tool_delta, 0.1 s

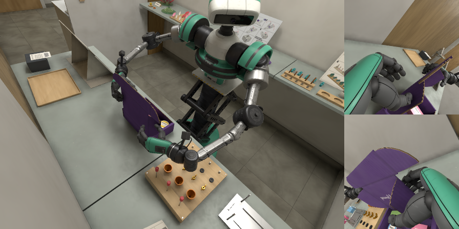R -157 575 661, 71 18 -68, -68 -3 -73, 66, tips 15 6 125, 21 87 126, 4 87 125, -12 88 122, -28 89 109. L -31 575 453, -28 21 94, 96 1 28, 38, tips 15 -20 124, 21 -73 125, 4 -73 125, -12 -74 122, -28 -76 110. Base. Camera 1574, 8 73 68, 99 -11 0

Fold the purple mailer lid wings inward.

R501500500500500500501t501500500i500500500m500500500r500500500l500500500 L503506505500500500501t500500500i500500500m500500500r500500500l500500500 B500500500
